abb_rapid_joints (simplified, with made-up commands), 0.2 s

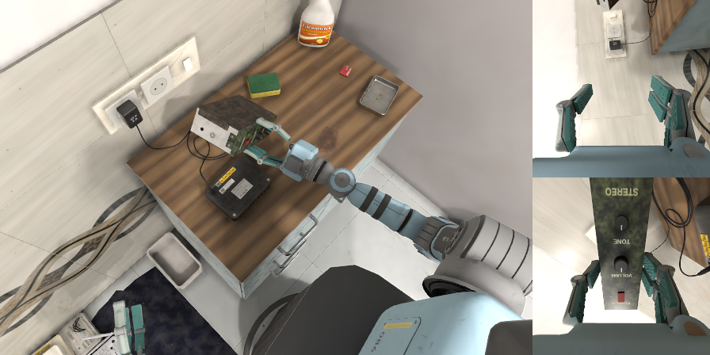R joints -8 24 97 -78 1 52, 500 -313 169, 100 7 -3, -7 64 -77, 65. L joints -3 19 95 108 -38 -4, 470 165 175, 77 -64 0, 6 8 -100, 90. Torso joints 368. Camera 247 53 952, 20 -34 -92, -80 -59 4
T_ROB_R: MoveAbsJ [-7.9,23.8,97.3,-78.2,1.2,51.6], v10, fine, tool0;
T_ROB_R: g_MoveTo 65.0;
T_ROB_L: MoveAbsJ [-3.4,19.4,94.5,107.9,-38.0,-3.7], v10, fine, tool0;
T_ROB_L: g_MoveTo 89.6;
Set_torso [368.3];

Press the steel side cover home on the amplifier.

T_ROB_R: MoveAbsJ [-9.8,21.9,98.2,-109.9,-5.2,88.4], v800, fine, tool0;
T_ROB_R: g_MoveTo 55.6;
T_ROB_L: MoveAbsJ [-3.5,19.3,94.0,108.5,-38.2,-4.7], v20, fine, tool0;
Set_torso [371.8];
